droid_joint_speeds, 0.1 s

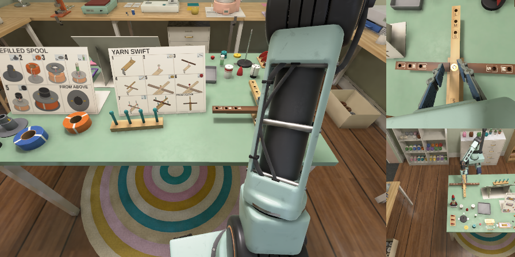R joints 11 29 -34 102 54 46 98, 545 -280 119, 47 5 -88, 11 -99 0, 41. Torso joints 262. Base. Camera -1 122 597, 67 -11 -74, -16 -99 0

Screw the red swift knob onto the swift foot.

[-0.51, -0.51, -0.14, 0.39, -0.31, -0.22, 0.46, 0.70, 0.000, 0.000, 0.000, 0.00]
